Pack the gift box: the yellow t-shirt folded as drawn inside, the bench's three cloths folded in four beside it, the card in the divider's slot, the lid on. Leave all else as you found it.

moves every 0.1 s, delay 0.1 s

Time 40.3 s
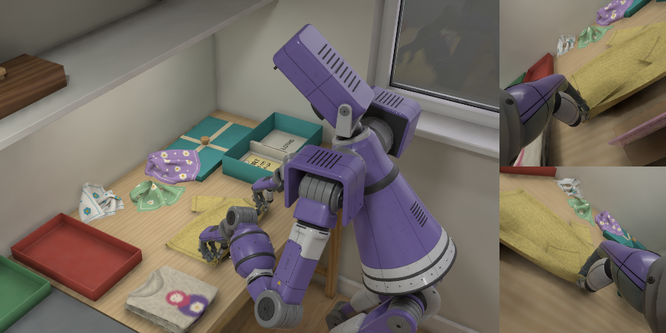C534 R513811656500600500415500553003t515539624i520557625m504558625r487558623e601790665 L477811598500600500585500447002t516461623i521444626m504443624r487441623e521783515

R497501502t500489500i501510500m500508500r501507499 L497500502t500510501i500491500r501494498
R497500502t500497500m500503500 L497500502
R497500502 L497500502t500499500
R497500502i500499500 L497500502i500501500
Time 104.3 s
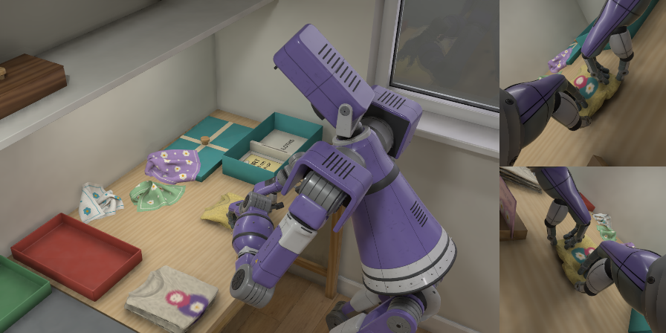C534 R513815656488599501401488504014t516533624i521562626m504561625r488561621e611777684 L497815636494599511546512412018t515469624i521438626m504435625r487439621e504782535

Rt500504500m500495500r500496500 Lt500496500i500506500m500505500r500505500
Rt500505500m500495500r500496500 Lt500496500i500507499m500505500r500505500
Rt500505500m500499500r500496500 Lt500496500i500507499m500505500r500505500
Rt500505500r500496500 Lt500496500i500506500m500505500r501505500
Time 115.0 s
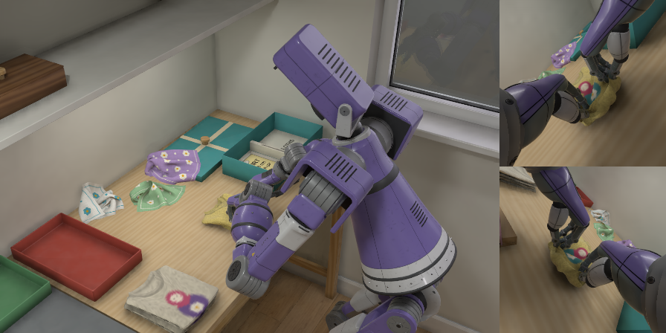C534 R511810659494600500400494507000t515552621i521563625m504553623r488555621e607776687 L496811638497600504555505417000t517457624i523443625m505446626r487450622e502782543

R497492502 L498487502
R496489503 L496486502500501500500
R495485504 L495484503
R493483504 L494483504
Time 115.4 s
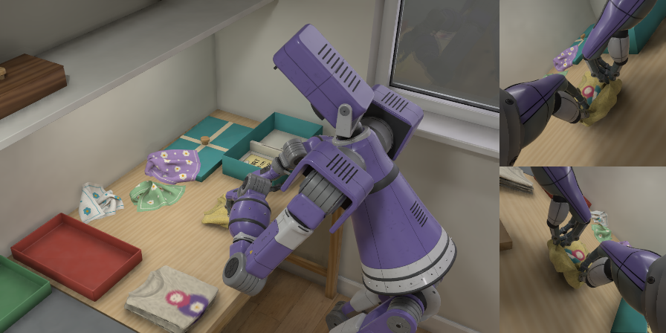C534 R510806660494600500400494507000t515552621i521563625m504553623r488555621e605775687 L495805639497600504554505416000t517457624i523443625m505446626r487450622e500780544

R493481504e487493507 L493483505
R493480504 L492482505
R493480504 L492482505
R493481505 L493481505501500500500
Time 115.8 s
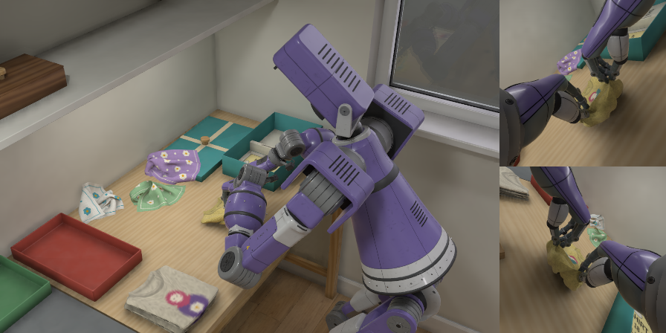C534 R507799661494600500400494507000t515552621i521563625m504553623r488555621e600772690 L492799641497600504554505416000t517457624i523443625m505446626r487450622e496778548

R493481505500500501500 L493481505501500501500
R492481506500500502500 L492481505502500501500
R492481505500500502500 L492481505502500501500
R492480506500500502500 L492481506502500501500
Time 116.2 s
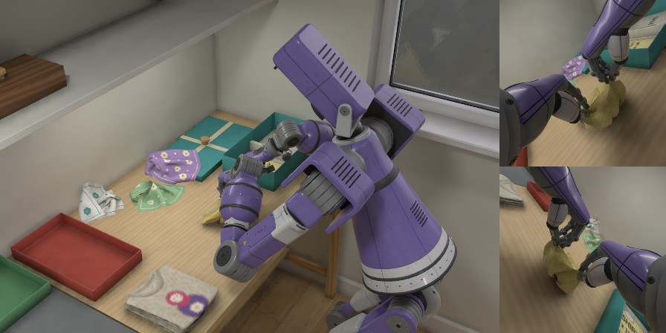C534 R504790664492600500401492507000t515552621i521563625m504553623r488555621e596770692 L488790643496600507554508416000t517457624i523443625m505446626r487450622e494775551

R491480507500500503500 L492480506502500502500
R491480507 L491480507502500502500
R491480507501500502500 L490480507502500501500
R491479508501500503500 L490479507502500501500
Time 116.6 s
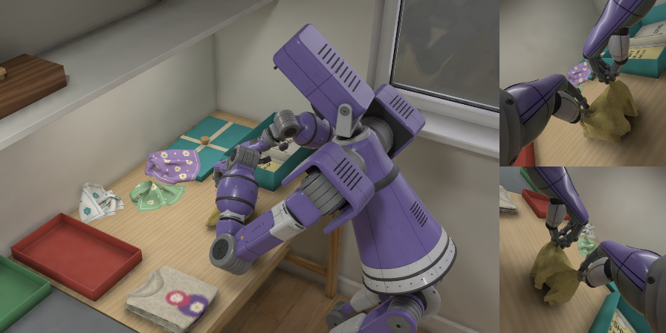C534 R500781666489599500401489507000t515552621i521563625m504553623r488555621e592768694 L485781646494599509553511416000t517457624i523443625m505446626r487450622e491773555

R491479508500501503500 L490478508502500501500
R490478508500501502500 L491478509502500501500e491488510
R490478509500500502500 L490478508502500501500
R490480508500500503500 L490480507502500502500
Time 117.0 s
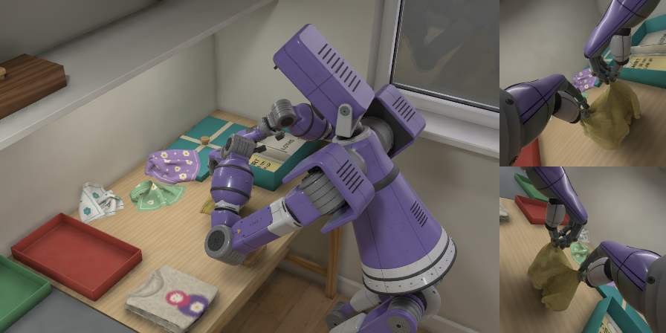C534 R496772670486599501401486508000t515552621i521563625m504553623r488555621e587765695 L481772649493599512553514417000t517456624i523443625m505446626r487450622e487768559

R491482508 L491482507502500502500
R493485506500500502500 L493485506
R495489505 L495489505501500500500
L497494503501500500500
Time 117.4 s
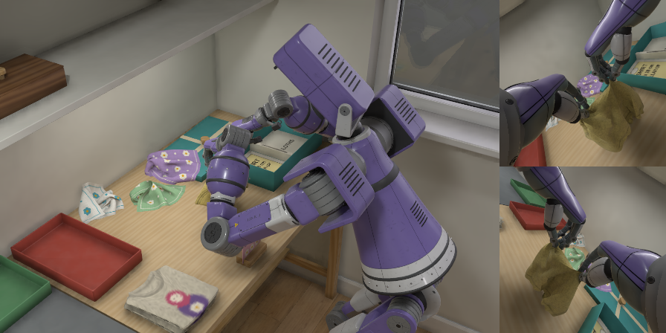C534 R492766673483599501402483508000t515552621i521563625m504553623r488555621e583762697 L477765652491599514553517417000t517456624i523443625m505446626r487450622e485764563

R499498501
hold
hold
hold
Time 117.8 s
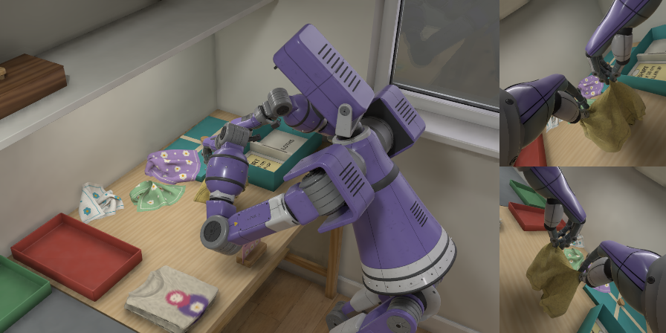C534 R492765673483598501402483508000t515552621i521563625m504553623r488555621e582761697 L477764653491598515553517417000t517456624i523443625m505446626r487450622e485763564

hold
hold
hold
hold
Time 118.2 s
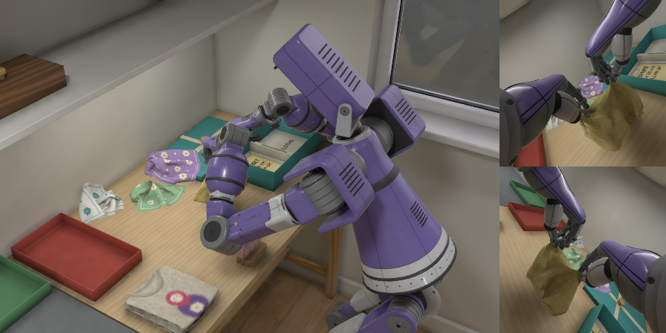C534 R492765673483598501402483508000t515552621i521563625m504553623r488555621e582761697 L477764653491598515553518417000t517456624i523443625m505446626r487450622e485764564

hold
hold
hold
hold
